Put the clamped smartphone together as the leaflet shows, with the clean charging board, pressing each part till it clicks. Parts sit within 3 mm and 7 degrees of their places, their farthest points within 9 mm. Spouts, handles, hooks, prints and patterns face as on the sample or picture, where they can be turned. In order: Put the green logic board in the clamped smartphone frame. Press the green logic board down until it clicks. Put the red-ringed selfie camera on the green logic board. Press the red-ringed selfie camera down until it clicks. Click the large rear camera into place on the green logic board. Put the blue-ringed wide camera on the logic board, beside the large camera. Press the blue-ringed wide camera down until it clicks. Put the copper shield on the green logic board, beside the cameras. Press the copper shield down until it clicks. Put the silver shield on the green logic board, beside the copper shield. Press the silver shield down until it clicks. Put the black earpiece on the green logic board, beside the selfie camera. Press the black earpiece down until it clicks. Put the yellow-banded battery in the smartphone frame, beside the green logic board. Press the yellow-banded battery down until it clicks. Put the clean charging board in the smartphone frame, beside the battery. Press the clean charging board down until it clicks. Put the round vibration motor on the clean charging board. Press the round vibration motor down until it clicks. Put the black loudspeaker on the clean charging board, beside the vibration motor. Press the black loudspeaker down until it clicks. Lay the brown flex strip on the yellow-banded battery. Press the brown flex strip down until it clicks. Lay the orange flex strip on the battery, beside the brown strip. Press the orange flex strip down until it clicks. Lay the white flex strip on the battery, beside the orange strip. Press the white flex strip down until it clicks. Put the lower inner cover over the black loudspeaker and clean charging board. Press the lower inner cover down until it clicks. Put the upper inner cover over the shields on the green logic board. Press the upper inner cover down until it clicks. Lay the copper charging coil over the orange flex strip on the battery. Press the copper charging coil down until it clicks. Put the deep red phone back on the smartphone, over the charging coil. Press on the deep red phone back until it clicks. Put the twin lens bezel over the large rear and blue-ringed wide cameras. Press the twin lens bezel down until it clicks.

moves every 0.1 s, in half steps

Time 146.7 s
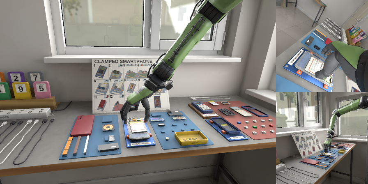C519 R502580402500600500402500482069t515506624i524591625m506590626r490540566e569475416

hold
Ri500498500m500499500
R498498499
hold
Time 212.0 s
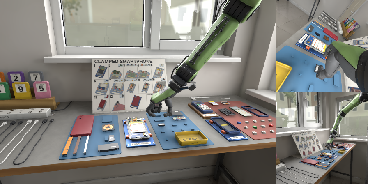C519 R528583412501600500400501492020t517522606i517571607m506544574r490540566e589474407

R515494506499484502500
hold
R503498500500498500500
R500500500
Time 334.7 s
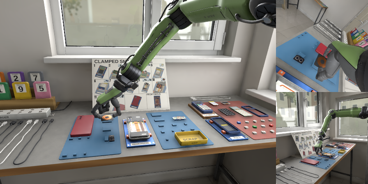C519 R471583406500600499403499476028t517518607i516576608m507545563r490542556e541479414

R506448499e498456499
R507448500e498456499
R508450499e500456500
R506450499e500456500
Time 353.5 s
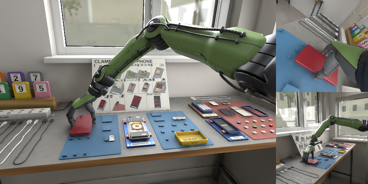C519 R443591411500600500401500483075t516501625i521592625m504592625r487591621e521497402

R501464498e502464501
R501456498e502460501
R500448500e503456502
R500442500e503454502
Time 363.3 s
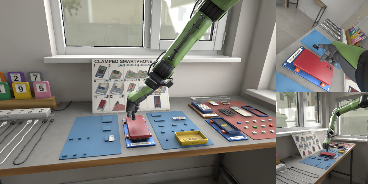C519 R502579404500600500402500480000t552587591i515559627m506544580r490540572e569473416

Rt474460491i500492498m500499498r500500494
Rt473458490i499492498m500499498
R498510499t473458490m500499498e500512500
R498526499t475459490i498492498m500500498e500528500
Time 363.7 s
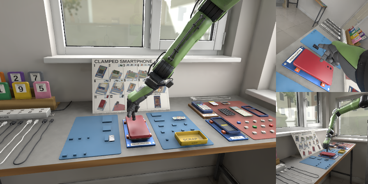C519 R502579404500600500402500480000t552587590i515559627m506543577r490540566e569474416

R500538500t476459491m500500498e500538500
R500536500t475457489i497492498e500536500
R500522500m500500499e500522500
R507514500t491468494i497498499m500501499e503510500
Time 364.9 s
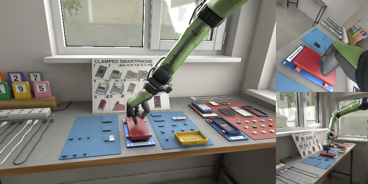C519 R502585404499600500402499481000t525543580i517548625m506544574r490540566e569478416

R503476500t498500499i498500500e500476500
Rt498500499i499498500
R500500500i499499500
Rt499500500i499500500
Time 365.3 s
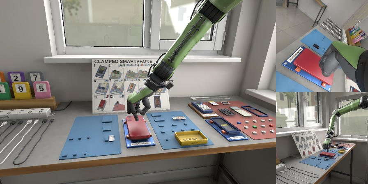C519 R503581404500600500402500480000t523544580i517547624m506544574r490540566e569475416

Ri499501500
hold
Rt499501502i500503501
Rt498499517i498519504
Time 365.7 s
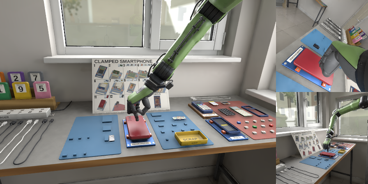C519 R503581404500600500402500480000t522544581i517547624m506544574r490540566e569475416

Rt496482538i497539504
Rt495458540i498550499
Rt495448524i499543496
hold
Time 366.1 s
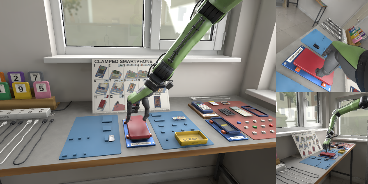C519 R502581404500600500402500480048t516506626i515594627m506544574r490540566e569475416

Rt499482498
hold
Rt500497499
hold
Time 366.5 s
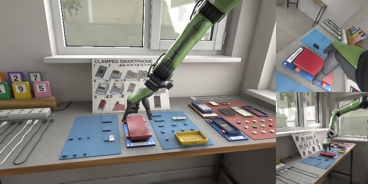C519 R502581404500600500402500480070t515488623i515604624m506544574r490540566e569475416

R494500501502504501500t499508501i500492501
R486498505503512502500t500516501i500488501
R477498511504520505500t500515498i500489500
R469498515507526508500t500512493i500494498
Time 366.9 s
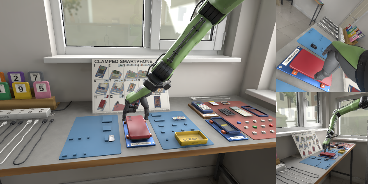C519 R500581405498600502401498489050t515502624i515591626m506544574r490540566e570476415

R466496515508530509500t500512485i500492488
R466494512507532508500t501510485i501489482
R469494512506532509500t500504491i501490485
R469494512504532508500t501504496i501497493
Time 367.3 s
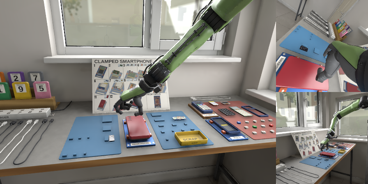C519 R492579408493599508401492512031t516515608i516578609m506544574r490540566e573483413

R473494510505532506500t500502499i500501500
R474492508505532506500t500503499i500498499m500500499r500500499
R475492507502534507500i500497499m501500500r501500500
R478492503501534506500t500503499i500499499m500500499
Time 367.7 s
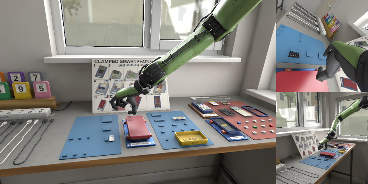C519 R487578410491599513406487532028t516518607i516577608m506544574r490540566e574491410

R478490499501532506500t500501500i500499500m500500501r500500501
R480490497499532504500
R481490496499534504500
R483488493498534503500
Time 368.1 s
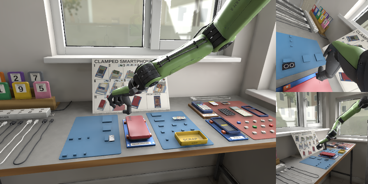C519 R483576410491598515420484557025t516519607i516575607m506544575r490540566e573500405

R486486489498532503500
R489486484496532502500
R490488480494532501500
R489486477494532501500
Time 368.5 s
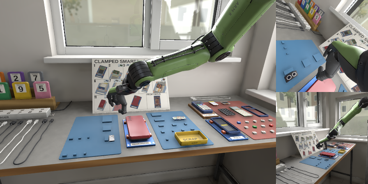C519 R481574408492599514434485574025t516519607i516575607m506544575r490540566e569508399

R492484474493532500500
R493484470493534500500
R493484465491532498500
R494482461490532497500
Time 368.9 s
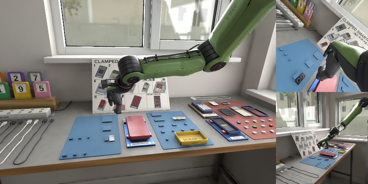C519 R479570400496600509457490590025t516519607i516575607m506544575r490540566e564515392

R495480459490530497500
R497480458490526497500
R499482462491522496500
R499486472492516497500
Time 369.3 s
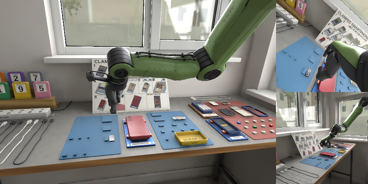C519 R478566391499600502476498597025t516519607i516575607m506544575r490540566e557521385

R499490482497510498500
R499496492498504499500
hold
R500500500
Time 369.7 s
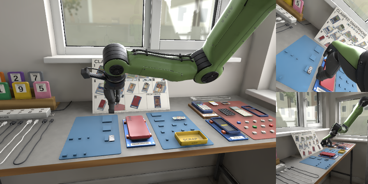C519 R478565389500600500480500598025t516519607i516575607m506544575r490540566e555522383

hold
R500504500
R500516500e500516500
R501532498e500534500
R501544498e500544500
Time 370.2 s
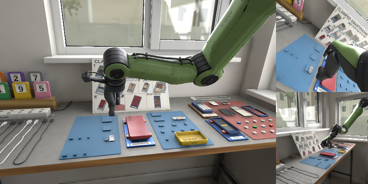C519 R478568389500600500480500598025t516519607i516575607m506544575r490540566e555526383

R500552500e501546498
R500556500e501548496
R498550499e500546497
R498544499e498544499
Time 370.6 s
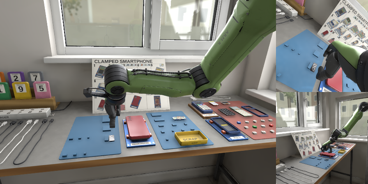C519 R478580389500600499480501598025t516519607i516575607m506544575r490540566e556536382

R498544499e500544500
R501540498e500544500
R501528498e497538500
R500512500
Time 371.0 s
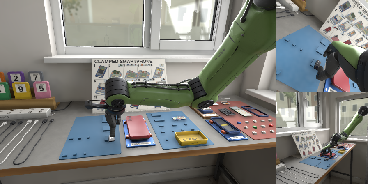C519 R478588389500600500480500598025t516519607i516575607m506544575r490540566e556545383

hold
hold
hold
hold
R500498497500502500500
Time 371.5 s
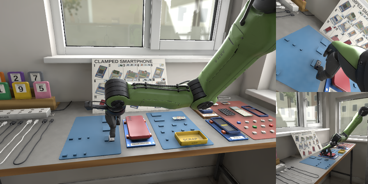C519 R478588389500600500480500598025t516519607i516575607m506544575r490540566e555546383

R500494497
hold
R498498499
hold
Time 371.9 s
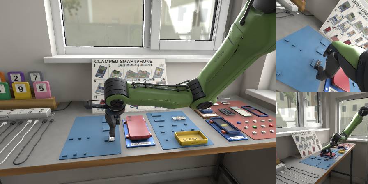C519 R478587389500600500481500598025t516519607i516575607m506544575r490540566e555546383

hold
hold
R500510500e498512499
R500526500e498528499
R500538500e498540499
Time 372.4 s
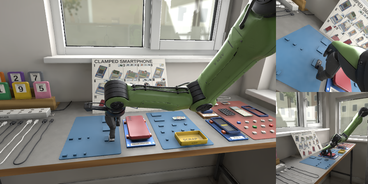C519 R478590389500600500481500598025t516519607i516575607m506544575r490540566e555549383

R500540500e498540499
R501532498e498532499
hold
hold
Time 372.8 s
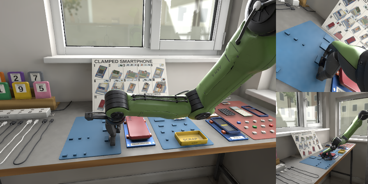C519 R478596388500600500481500598025t516519607i516575607m506544575r490540566e555555383

R500500500
hold
hold
Rt500502500i500497500
Rt501504500i501495500
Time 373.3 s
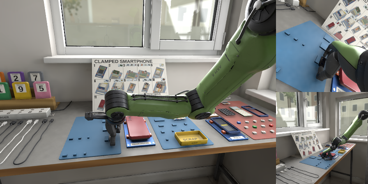C519 R478596389500600500481500598025t516519607i516574607m506544575r490540566e555555383

hold
Ri501495501
Rt500498500i500499500m500500499
Rt500501499i500497499m500500498r500500498
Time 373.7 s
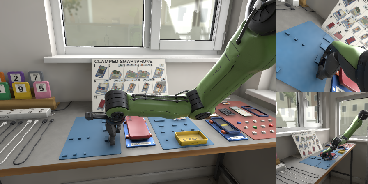C519 R478596389500600500481500598021t517521607i517570608m506544575r490540566e555555383

Ri500497498m500500497r500500497
Rt500505499i500496499m500500497r500500497
Ri501495499m500500497r500500497
Rt500505498i501494498m500500497r500500497
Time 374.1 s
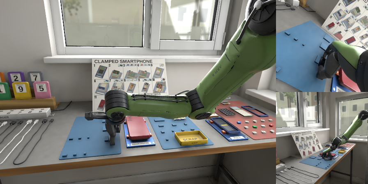C519 R478596388500600500481500598020t517522607i517570608m506544571r490540563e555555383

Rm500500497r500500497
Rt500505498m500500497r500500497
R500496500
R500488500m500500497r500501497e498488499
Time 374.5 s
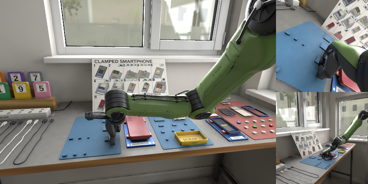C519 R478596388500600500481500598020t517522607i517570608m506544567r490540559e555555383

R499476502e498474499
R500464500m500500497e498462499
R500456500r500501499e498458499
R500448500e497456500
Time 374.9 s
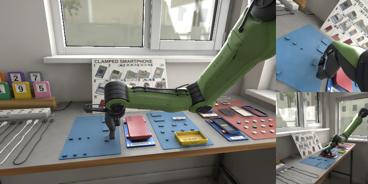C519 R478590388500600500481500598020t517522607i517570608m506544564r490541557e555548383

R500446500m500501499r500501499e496454502
R500450500e497454500
R502454501e500456500
R502454501e500456500
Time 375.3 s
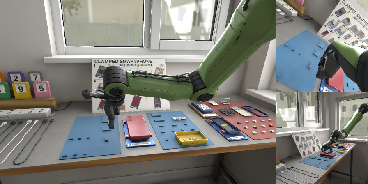C519 R478578388500600501481499598021t517522607i517570608m506545563r490542556e554538383

R502454501e500456500
R500456500e498456499
R500456500e498456499
R500454500e498456499
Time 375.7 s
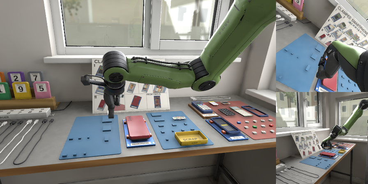C519 R478568389500600501481499598021t517522607i517570608m506545563r490542556e554528383

R500454500e500456500
R500454500e500456500
R500454500e500456500
R502454501e500456500
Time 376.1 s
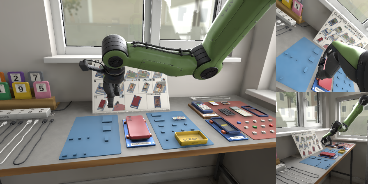C519 R478559389500600500481500598021t517522607i517570608m506545563r490542556e554518383

R502456501e500456500
R500456500e500456500
R500456500e498456499
R500462500e501458498
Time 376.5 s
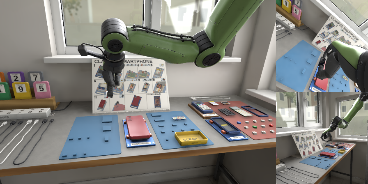C519 R478549389500600500481500598021t517522607i517570608m506545563r490542556e555508383

R501472498e502464497
R501482498e501478498
R500492500
hold
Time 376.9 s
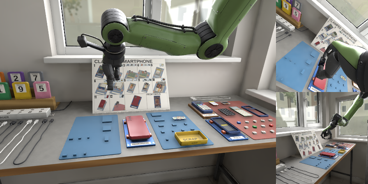C519 R478544389500600500481500598021t517522607i517570608m506545563r490542556e555503383

hold
hold
R506520509
R513544520
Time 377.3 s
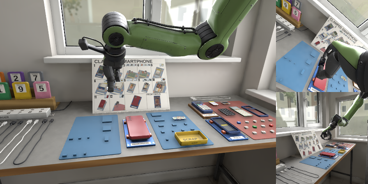C519 R479547390500600500481500598021t517522607i517570608m506545563r490542556e556503383

R522566534
R527580545
R531586553
R531584555500502500500
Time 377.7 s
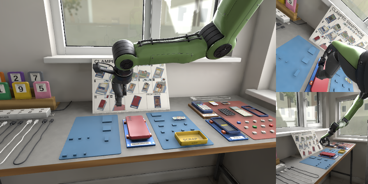C519 R484565400500600500481500598021t517522607i517570608m506545563r490542556e562503384

R533580557
R536576559
R534566558
R532556554
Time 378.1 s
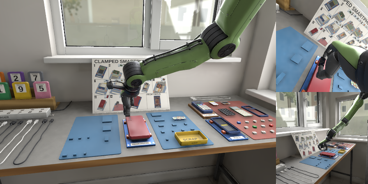C519 R492581412500600500481500598021t517522607i517570608m506545563r490542556e565502385

R525542543
R519528531
R510512517
hold
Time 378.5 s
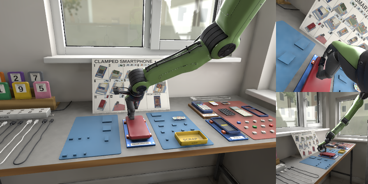C519 R495586418500600500481500598021t517522607i517570608m506545563r490542556e565502385

hold
hold
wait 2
R500504500
R500512500e498512499
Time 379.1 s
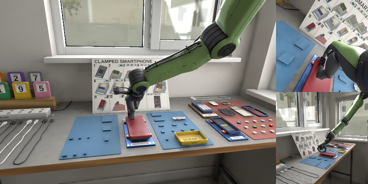C519 R495587418500600500481500598021t517522607i517570608m506545563r490542556e565502385

R498520499e500520500
R498516499e500518500
hold
hold
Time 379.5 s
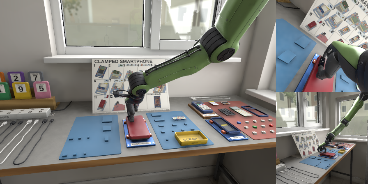C519 R495589418500600500481500598021t517522607i517570608m506545563r490542556e565505385

hold
hold
R500502500500506500500
R500502500500512500500
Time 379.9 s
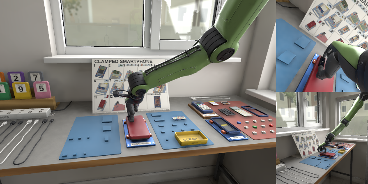C519 R495589418500600500484500599021t517522607i517570608m506545563r490542556e564505385

hold
hold
Rt500504499i501495498r500501500
Rt500501500i500498500r500501500
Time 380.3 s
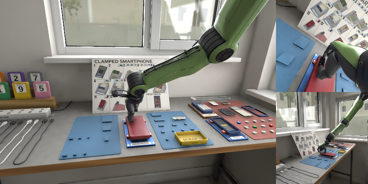C519 R495589418500600500487500599021t517522607i517570607m506545563r490543556e563506384

Rt500499500i500501500r500499500
Rt500497500i500502500r500499500
Rt499496500i499504500
hold
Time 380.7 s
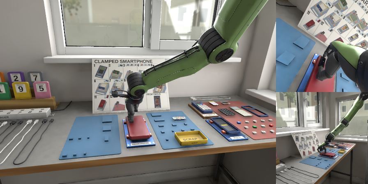C519 R495589418500600500487500599026t516519607i516573608m506545563r490542556e563506384

Rt500499500m500499505r500499504
Ri500501500m500498507r500499505
Rm500498507r500499505
Rm500500506r500499506
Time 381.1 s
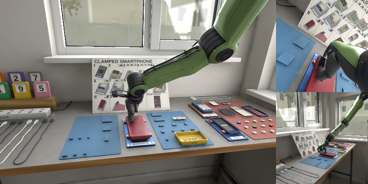C519 R495589418500600500487500599026t517518607i516575608m506543570r490541561e563506384

hold
Rm500501503r500500503
hold
R500498500r500500501
R500488500e500490500
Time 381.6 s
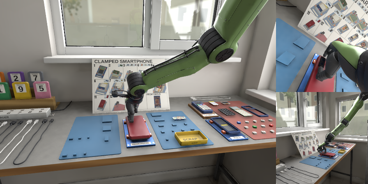C519 R495589418500600500487500599026t517518607i516575608m506544574r490540565e563506384

R500472500e500474500
R500458500e500460500
R503456500e500456500
R503462500e498458499
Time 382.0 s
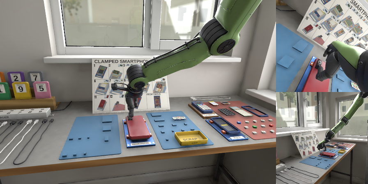C519 R495582418500600500487500599026t517518607i516575608m506544574r490540566e564498385

R500476500e497472498
hold
hold
hold
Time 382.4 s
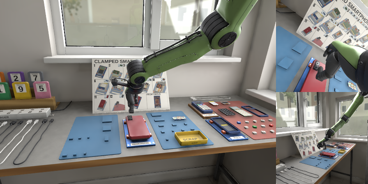C519 R495578418500600500487500599026t517518607i516575608m506544574r490540566e563495384

R501498498
hold
Rt502502501i500503501m500500501
Rt523514504i499517507m499501514r500499505
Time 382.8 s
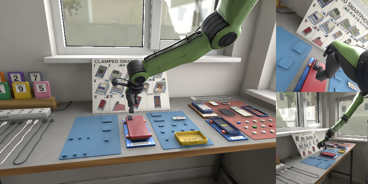C519 R495578418500600500487500599026t517518607i516575608m506544574r490540566e564495384

Rt544534498i501537507m498524543r499506530
Rt547552484i507555493m498576545r495544553
Rt526561470i510545485m499605510r491596530
Rt496555467i508525486m500581482r494596497
